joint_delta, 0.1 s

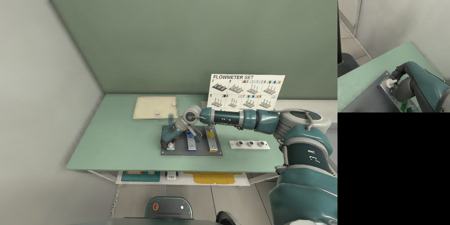R joints 75 43 -100 110 -78 48 128, 389 -2 909, 0 0 -100, -32 95 0, 13, tips 10 33 123, 23 64 125, 6 58 123, -10 43 56, -22 42 51. Torso joints 761. Base. Camera 134 -2 1478, 64 1 -77, 2 -100 0

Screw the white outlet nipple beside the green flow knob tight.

R504512489524463475564487t514514496i499494498m500500500r500500500l500500500 B500500500
